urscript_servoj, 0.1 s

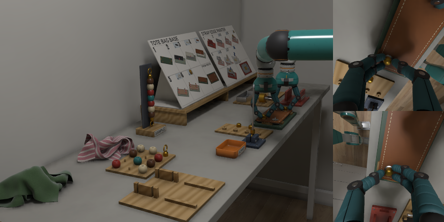R joints 66 60 -51 123 77 -96 67, 385 -182 43, -1 1 -100, 100 10 -1, 15, tips 0 -17 145, 12 15 146, -12 15 146. L joints 103 27 -85 85 -89 78 -89, 455 -48 44, -1 -1 -100, -98 -19 1, 13, tips 0 16 144, 12 -15 146, -12 -15 146. Torso joints 454. Base. Camera 273 1489 484, 34 -90 -27, -94 -35 -3
servoj([1.1481, 1.0522, -0.8987, 2.1527, 1.3417, -1.6724, 1.1758]) # right
rq_move(224) # right
set_thumb([0.000, -0.017, 0.145]) # right
set_index([0.012, 0.015, 0.146]) # right
set_middle([-0.012, 0.015, 0.146]) # right
servoj([1.7973, 0.4627, -1.4878, 1.4904, -1.5500, 1.3559, -1.5469]) # left
rq_move(228) # left
set_thumb([0.000, 0.016, 0.144]) # left
set_index([0.012, -0.015, 0.146]) # left
set_middle([-0.012, -0.015, 0.146]) # left
set_torso([0.454])
set_base([0.000, 0.000, 0.0000])

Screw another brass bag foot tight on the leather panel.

servoj([1.1587, 1.0567, -0.9089, 2.1521, 1.3489, -1.6671, 1.0300]) # right
rq_move(218) # right
set_thumb([0.000, -0.018, 0.145]) # right
set_index([0.012, 0.017, 0.146]) # right
set_middle([-0.012, 0.018, 0.146]) # right
servoj([1.7970, 0.4633, -1.4878, 1.4916, -1.5510, 1.3548, -1.3979]) # left
rq_move(226) # left
set_index([0.012, -0.016, 0.146]) # left
set_middle([-0.012, -0.014, 0.146]) # left
